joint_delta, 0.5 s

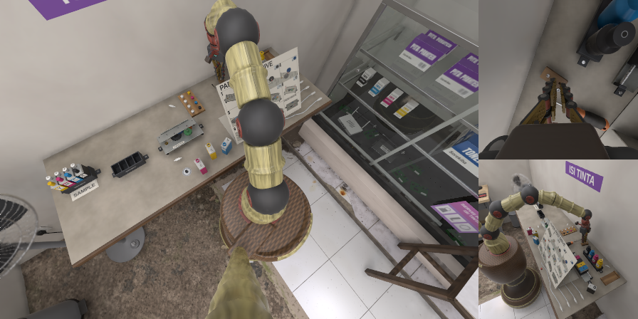R joints 31 38 22 61 -2 55 45, 665 -403 906, 4 -4 -100, -97 -26 -3, 7. Torso joints 179. Base. Camera 13 125 1650, 27 -28 -92, -73 -69 -1

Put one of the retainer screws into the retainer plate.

R449251609728466199392493 B500500500
